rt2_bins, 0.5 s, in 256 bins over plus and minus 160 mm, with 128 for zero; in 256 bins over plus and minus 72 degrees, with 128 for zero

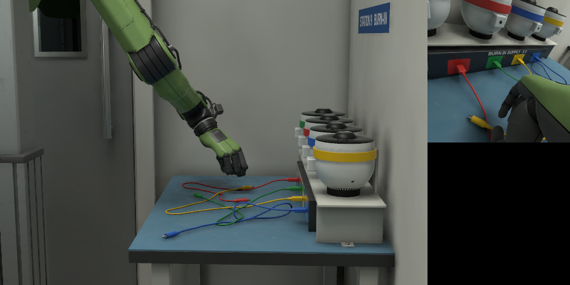R 252 -531 38, 18 -20 -96, -74 -67 0, 7, tips 18 31 106, 18 62 108, 6 43 74, -10 40 66. Base. Camera -1488 -698 406, 98 13 -16, 13 -99 -1

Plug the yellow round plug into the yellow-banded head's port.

0 138 106 109 131 131 127 237 128 128 128 128 128 128 128 128 128 128 128 128 128 128 128
